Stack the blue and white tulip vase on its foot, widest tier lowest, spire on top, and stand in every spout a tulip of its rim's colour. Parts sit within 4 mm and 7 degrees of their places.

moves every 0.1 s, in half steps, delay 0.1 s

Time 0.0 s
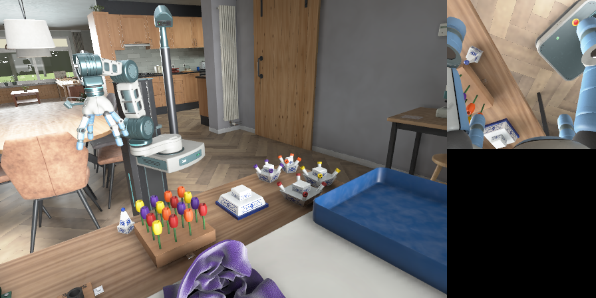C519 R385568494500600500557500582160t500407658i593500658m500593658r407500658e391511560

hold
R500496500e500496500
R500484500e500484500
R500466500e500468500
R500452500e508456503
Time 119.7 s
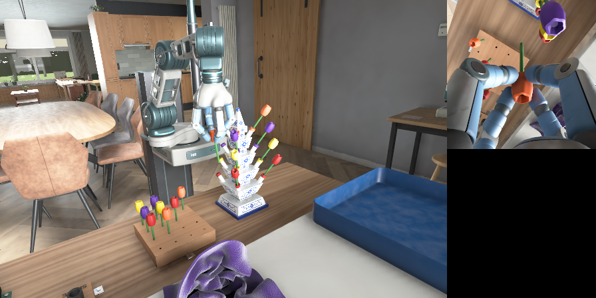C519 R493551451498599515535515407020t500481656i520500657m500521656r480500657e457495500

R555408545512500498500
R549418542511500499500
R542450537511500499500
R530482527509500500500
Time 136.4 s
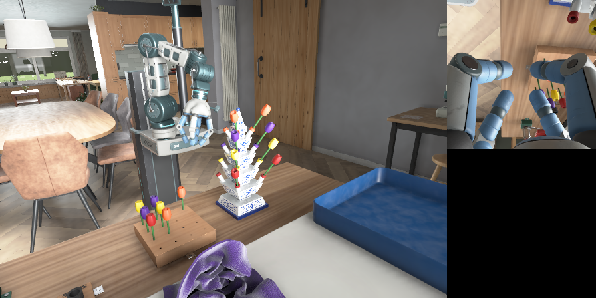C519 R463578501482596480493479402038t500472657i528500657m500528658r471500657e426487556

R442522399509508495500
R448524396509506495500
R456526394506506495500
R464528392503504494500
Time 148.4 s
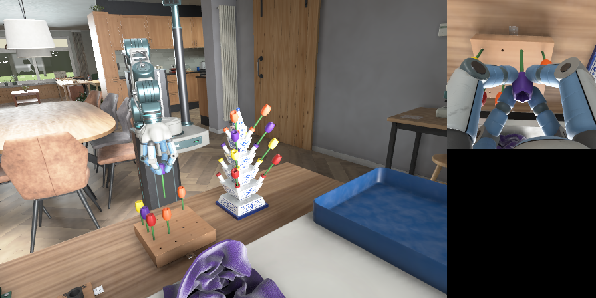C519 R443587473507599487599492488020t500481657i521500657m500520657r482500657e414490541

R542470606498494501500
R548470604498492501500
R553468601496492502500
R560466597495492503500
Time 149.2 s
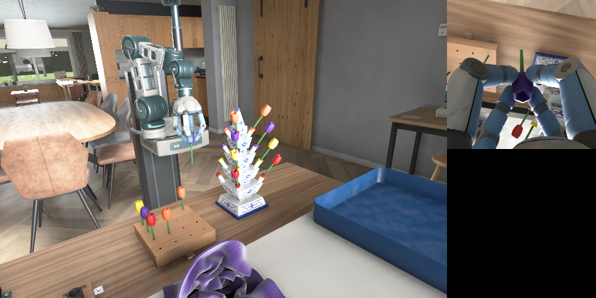C519 R468573511505597478600495498020t500481657i521500657m500520657r482500657e408488563

R598456553485494506500
R600454544482494505500
R603452536479492507500
R603450529476494506500
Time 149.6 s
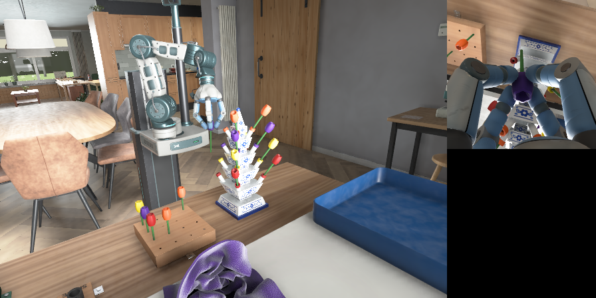C519 R488563520503594466600498504020t500481657i521500657m500520657r482500657e421487559

R605448519472494508500
R606448512471494509500
R599452504469494510500
R576472494474496507500
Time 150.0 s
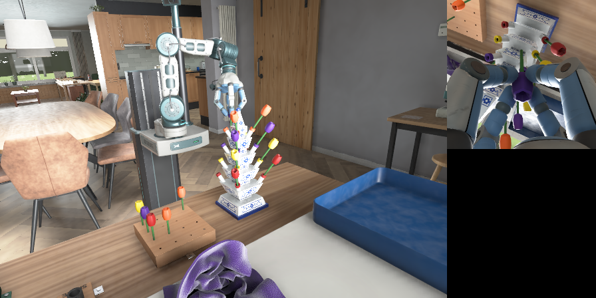C519 R509552523500586449600504508020t500481657i521500657m500520657r482500657e448487563

R548496484480498506500
R523506483
hold
hold
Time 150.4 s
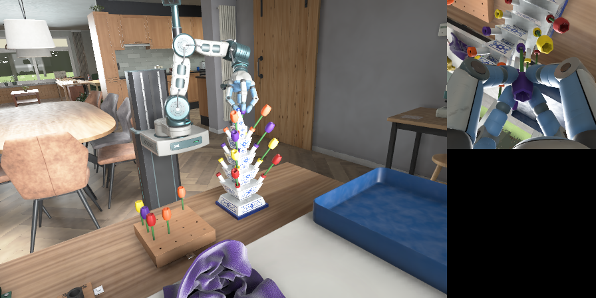C519 R516551521498582443599508508020t500481657i521500657m500520657r482500657e457488566

hold
hold
hold
R498508492
R497516486
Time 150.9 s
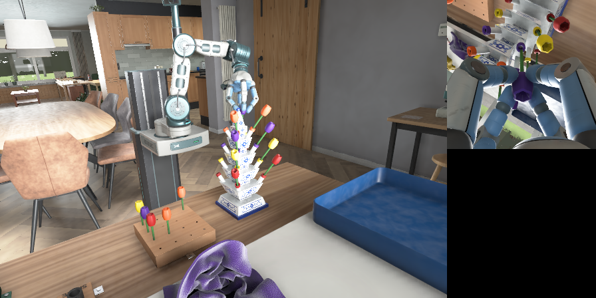C519 R516551521498582442599508508020t500481657i521500657m500520657r482500657e457488565

R497526481
R496530480501498497500
R496530480
R494526480
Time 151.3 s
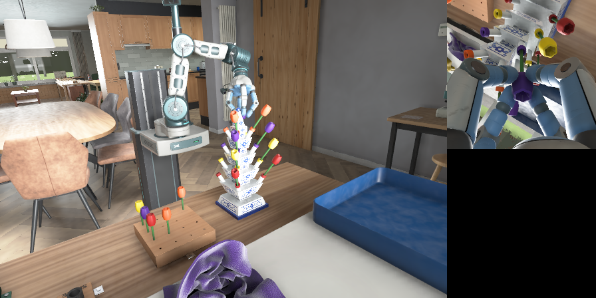C519 R515557517499582442599507508020t500481657i521500657m500520657r482500657e455488563

R496516488502500499500
hold
hold
hold
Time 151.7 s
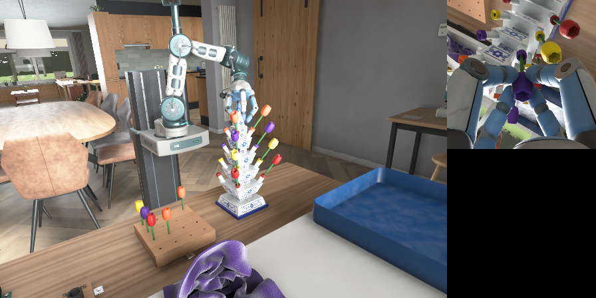C519 R515560515500582443599506509020t500481657i521500657m500520657r482500657e454488562

hold
Rt500508497i486500493m500487494r514500493
Rt500499500i500500499m500499500r499500500
Rt500498500i502500500m500502500r498500500
Rt500496500i504500500m500504500r496500500
Rt500493500i506500500m500507500r491500500
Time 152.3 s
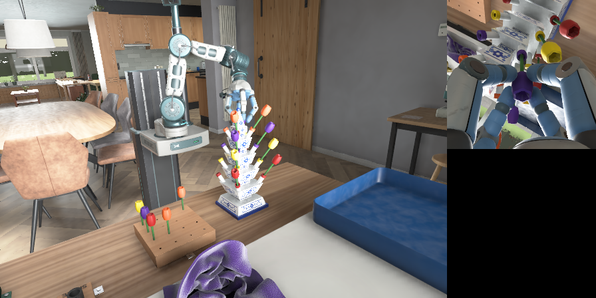C519 R515560515500582443599506509024t500478657i523500657m500522657r479500658e454488562

Rt500493500i506500500m500507500
Rt500496500i503500500m500504500r495500500
hold
R501498502
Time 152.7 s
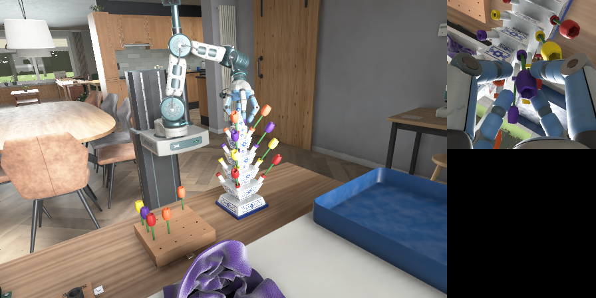C519 R515560515500582443599506509038t500472657i528500657m500528657r472500658e454488562

hold
R502486508
R501468520
R485460524504500500500
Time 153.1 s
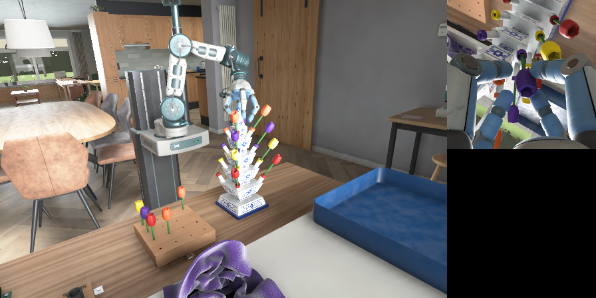C519 R515558516500582443599506509038t500472657i528500657m500528657r472500658e454488563

R455464517511500499500
R422480498519500497500
R400502478523500497500
R396522462525500496500
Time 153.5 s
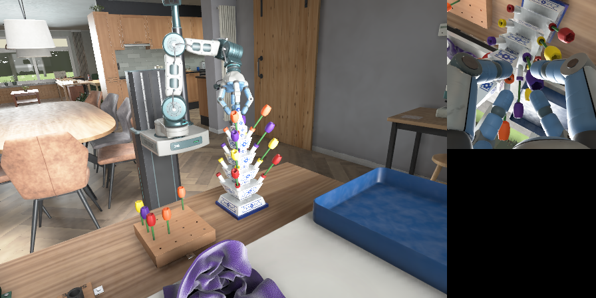C519 R504552518501587451599504509038t500472657i528500657m500528657r472500658e438487560

R399534454527500495500
R403542449527500495500
R409548446527500495500e423500504
R418552439527500495500
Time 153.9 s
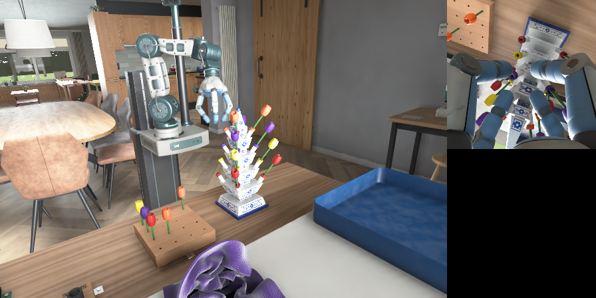C519 R484560509504594467600499510038t500472657i528500657m500528657r472500658e418487560

R426554433529498494500
R436558425528498492500
R443560417526500493500
R451562411526500493500
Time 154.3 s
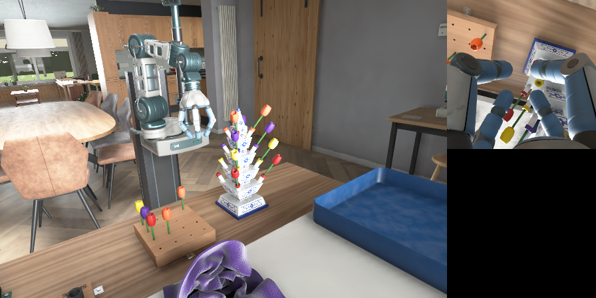C519 R469572496507599486599494509038t500472657i528500657m500528657r472500658e418487553

R457564410527498495500
R459564409524498494500
R460564410524500494500
R464568422522500495500
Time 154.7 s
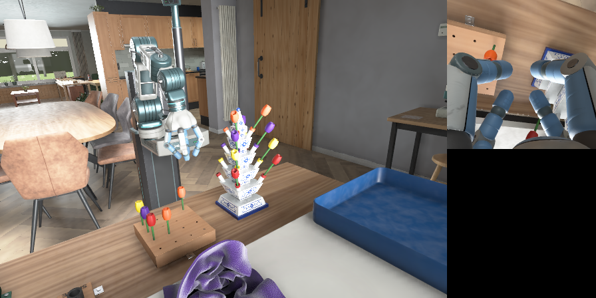C519 R460585478511599505599489508038t500472657i528500657m500528657r472500658e422495530

R474578441516500496500
R487582466510500497500
R498580488
R504574500t500504500i495500500m500495500r506500499
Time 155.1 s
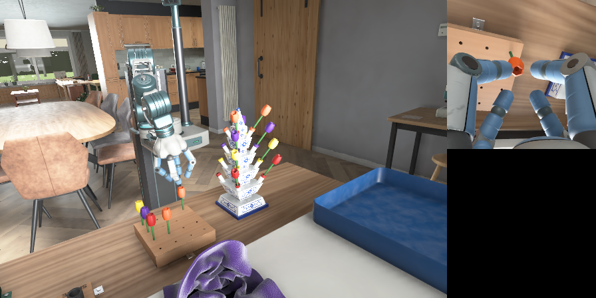C519 R455601467513598517599485507038t500472657i528500657m500528657r472500658e424505515

R505562506
R503542505t500504500i495500500m500495500r505500500
R503520501t500504500i495500500m500495500r504500500
Rt500504500i495500500m500495500r504500500
